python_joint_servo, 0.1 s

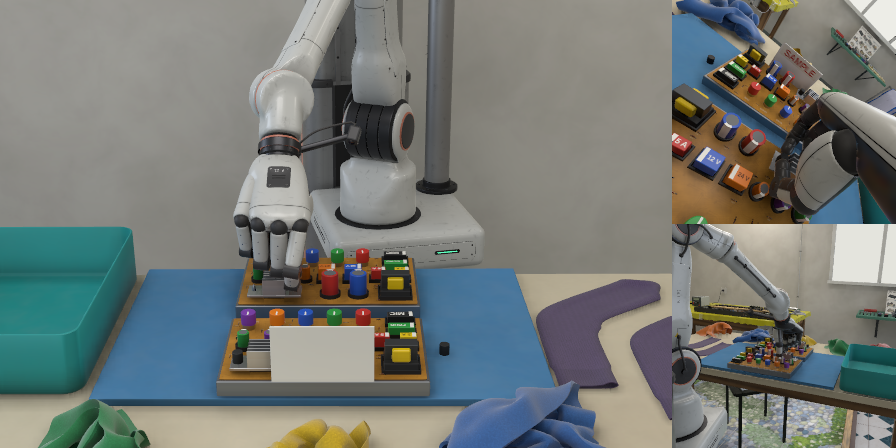R joints 36 -1 126 34 26 -64, 524 -240 51, 5 -2 -100, 98 -21 5, 0, tips 25 51 154, 26 82 157, 9 63 92, -14 60 82, -31 58 74. Torso joints 363. Base. Camera 1850 -422 684, -91 17 -37, 19 98 -1
arm.servo_j([0.623, -0.024, 2.202, 0.589, 0.456, -1.111])
arm.gripper.move(0.000)
arm.move_thumb(0.025, 0.051, 0.154)
arm.move_index(0.026, 0.082, 0.157)
arm.move_middle(0.009, 0.063, 0.092)
arm.move_ring(-0.014, 0.060, 0.082)
arm.move_little(-0.031, 0.058, 0.074)
torso.move(0.363)
base.move(0.000, 0.000, 0.000)

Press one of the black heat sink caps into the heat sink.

arm.servo_j([0.623, -0.025, 2.200, 0.585, 0.458, -1.107])
arm.gripper.move(0.001)
arm.move_thumb(0.025, 0.049, 0.154)
arm.move_index(0.026, 0.083, 0.157)
